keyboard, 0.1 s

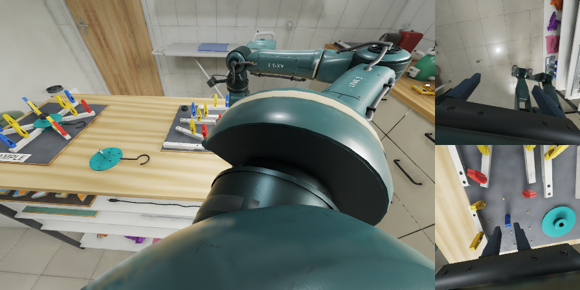R 61 365 505, -1 100 1, 6 -1 100, 27. L -374 293 -258, 0 100 0, 43 0 90, 110. Base. Head -65 45. Camera 458, 0 70 71, 100 0 0

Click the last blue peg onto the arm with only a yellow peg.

R> a1 f8 w1
